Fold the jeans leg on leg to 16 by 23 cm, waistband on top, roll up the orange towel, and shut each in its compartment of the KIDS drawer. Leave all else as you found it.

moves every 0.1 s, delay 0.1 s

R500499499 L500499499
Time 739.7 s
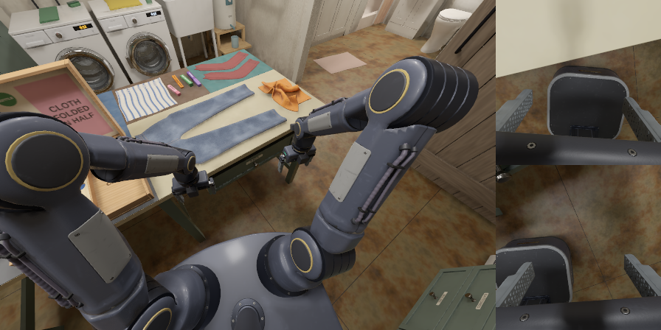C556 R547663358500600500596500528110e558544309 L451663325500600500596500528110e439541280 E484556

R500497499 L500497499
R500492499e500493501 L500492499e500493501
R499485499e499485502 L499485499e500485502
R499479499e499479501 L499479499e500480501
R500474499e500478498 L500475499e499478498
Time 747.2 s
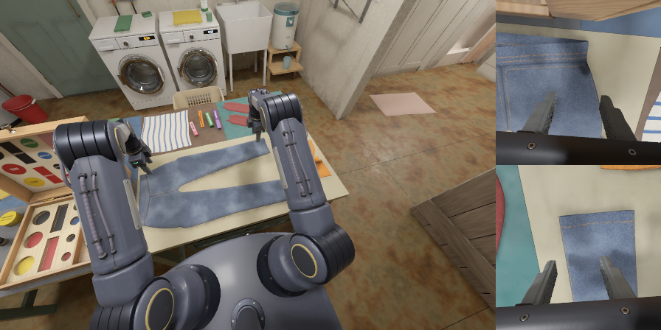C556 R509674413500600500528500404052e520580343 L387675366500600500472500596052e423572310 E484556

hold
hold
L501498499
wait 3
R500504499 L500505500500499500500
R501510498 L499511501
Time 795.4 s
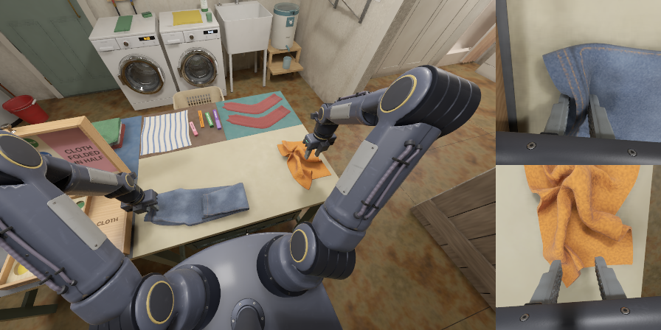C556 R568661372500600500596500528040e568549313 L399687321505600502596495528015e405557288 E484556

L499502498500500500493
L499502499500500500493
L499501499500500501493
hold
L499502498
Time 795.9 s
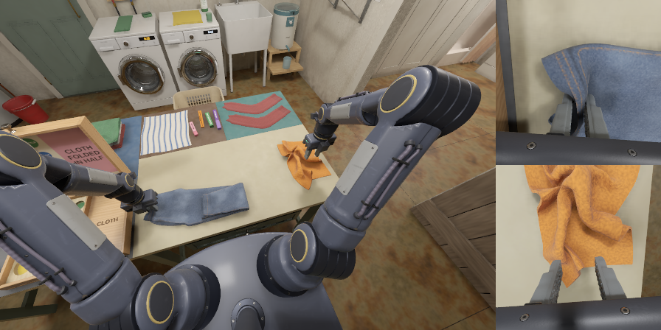C556 R568661372500600500596500528040e568549313 L399687320505600502596495528012e405557288 E484556

L499502498500500500495
L499502498500500500495
L499502499500500500495
hold
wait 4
L500496499499500501500
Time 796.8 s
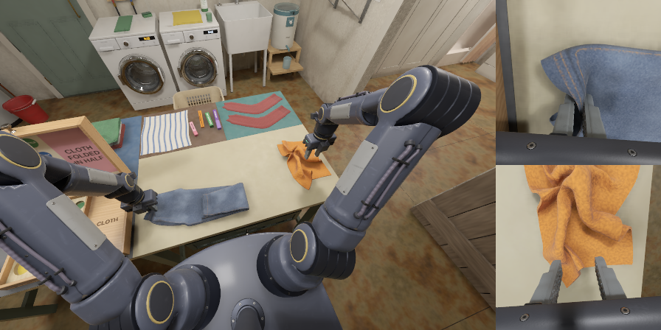C556 R568661372500600500596500528040e568549313 L399687320505600502596495528009e405557288 E484556

L501489499499500502500
L504482500499499503500
L506476500498499503500
L509474501498500503500
L511475501499501502500
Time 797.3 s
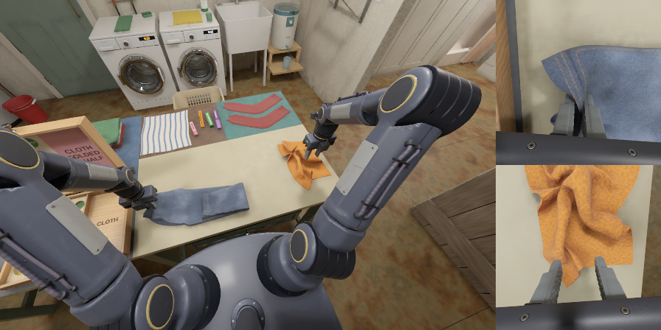C556 R568661371500600500596500528040e568549313 L401679321501600500596499529009e411552285 E484556

L513476501
L514476502500502500500
L516477503
L518479503500502500500
L519481502500502500500
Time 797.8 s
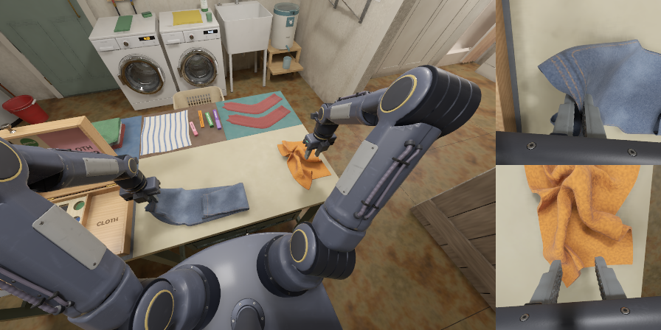C556 R568661372500600500596500528040e568549313 L409666322500600500596500526009e418545278 E484556

L521482503500502500500
L522483503500502500500
L524484503
L524487503500502500500
L525490503
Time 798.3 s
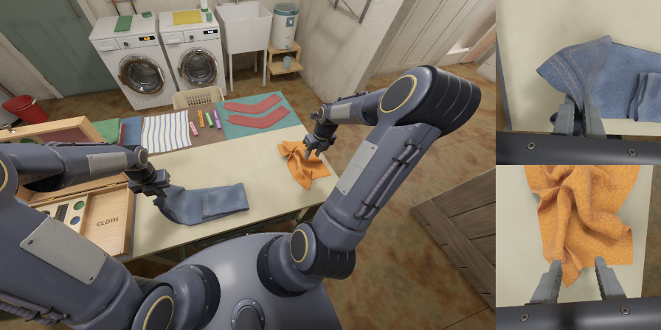C556 R568661372500600500596500528040e568549313 L421657324499600500597501523009e423541272 E484556

L525492504500502501500
L525494503499502503500
L526495503499502504500
L526496504499502504500
L525498504499503504500
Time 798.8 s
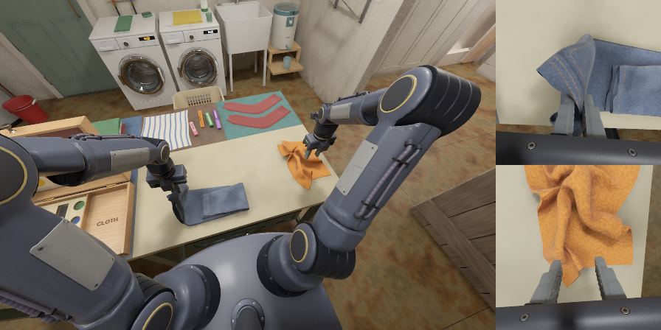C556 R568661372500600500596500528040e568549313 L435654327495600499598505520009e429539273 E484556

L525500504499502505500
L524503504499502506500
L524505503499502506500
L524507504499502506500
L523509504500502506500
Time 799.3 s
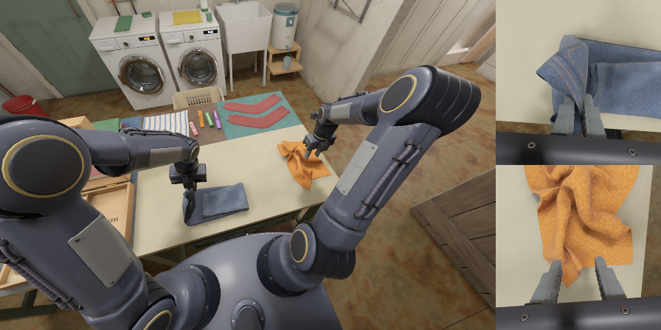C556 R568661372500600500596500528040e568549313 L448656329485599497597515516009e441540278 E484556

L523510503499502507500
L522510503499502507500
L521512503499502507500
L521514503500502507500
L519515503500502507500
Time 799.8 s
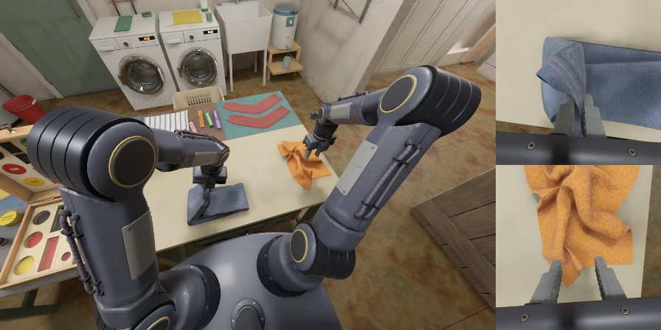C556 R568661371500600500596500528040e568549313 L460662332472596496595528513009e456545286 E484556

L519516503499502507500
L518517503499502507500
L518518502500503506500
L516518502500503505500
L515519502500502504500
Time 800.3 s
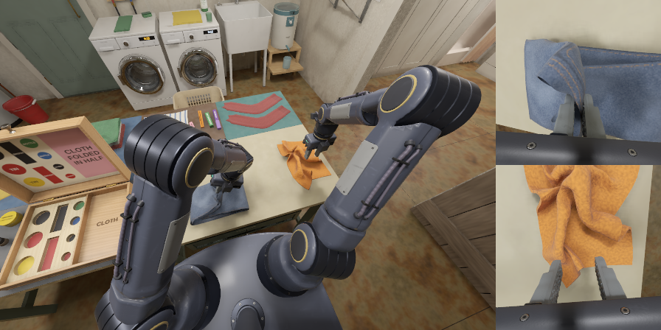C556 R568661371500600500596500528040e568549313 L470671334460592496591540508009e472554292 E484556

L511516501
L507512500
L504506500
hold
hold
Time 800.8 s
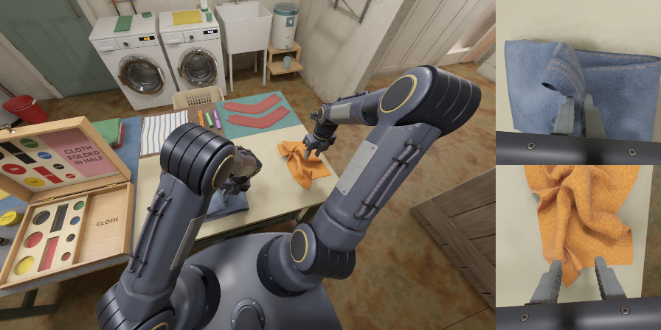C556 R568661371500600500596500528040e568549313 L475678335458591497590542507008e480561295 E484556

hold
hold
hold
L498499499
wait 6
L500500499
L502500500500499501500
L505499500500498501500
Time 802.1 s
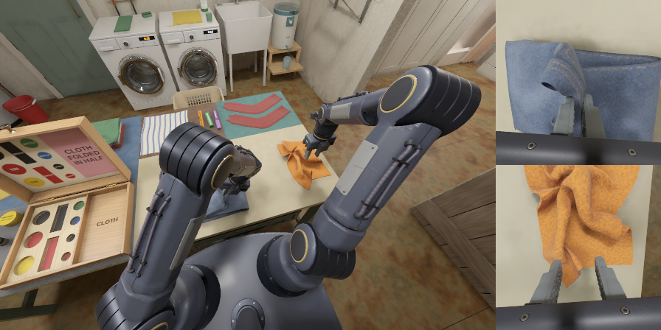C556 R568661371500600500596500528040e568549313 L475678335458591497590542507008e479561295 E484556

L509499501500497500500
L511499502500496500500
L509500502
L507500502500498500500
L503499500500498500500
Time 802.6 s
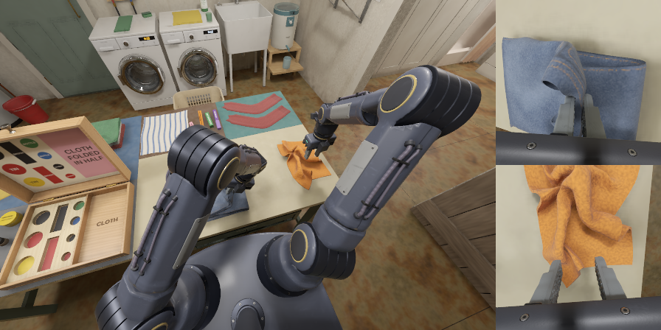C556 R568661371500600500596500528040e568549313 L479678336458590494590543512008e482563296 E484556

hold
hold
hold
L499499499500500500520
hold
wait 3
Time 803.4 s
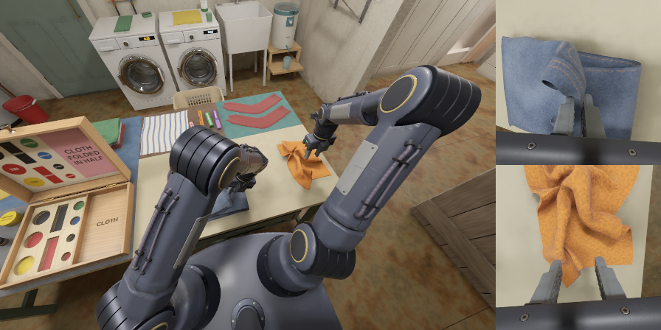C556 R568661371500600500596500528040e568549313 L480678336458590493589543513008e482564296 E484556

hold
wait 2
L500500499
L501500499501500498500
L502499499501500495500
L504499500501500492500
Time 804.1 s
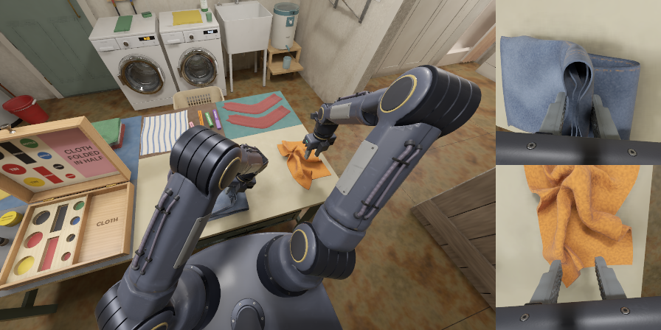C556 R568661371500600500596500528040e568549313 L480678336459591494590542513028e481564296 E484556

L507500501502500491500
L509500501502500490500
L511500502502500489500
L512501502502499490500
L514501502502498490500
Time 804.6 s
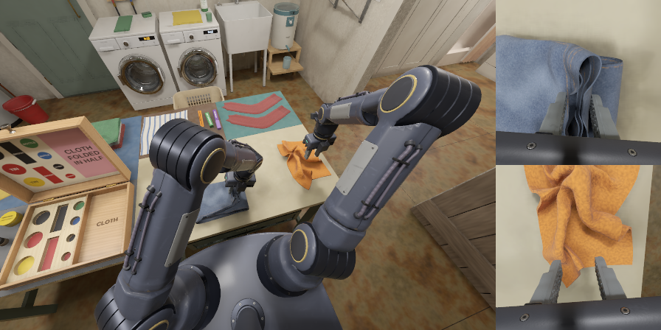C556 R568661371500600500596500528040e568549313 L484678337474597496595526514028e475560297 E484556

L515501502502498490500
L516501502502499489500
L515501501502499490500
L513500502501498492500
L511495502501498494500
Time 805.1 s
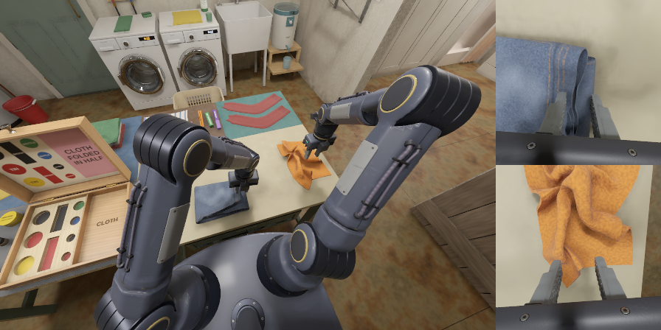C556 R568661371500600500596500528040e568549313 L492679339492600499598508518029e469559299 E484556

L509491502
L509486501501499498500
L508483501500498498500
L505484501500498498500
L502488500
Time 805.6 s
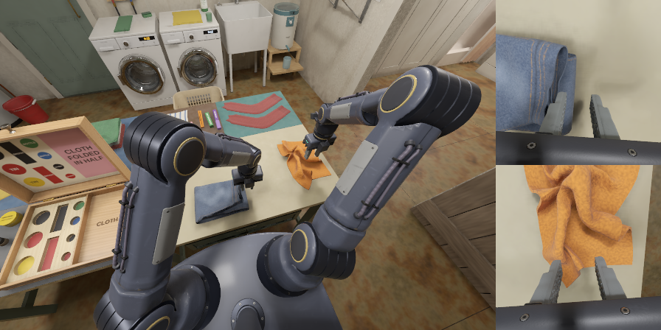C556 R568661371500600500596500528040e568549313 L498674340499600500598501521028e467557297 E484556

L501493499
hold
hold
hold
hold
L494498497
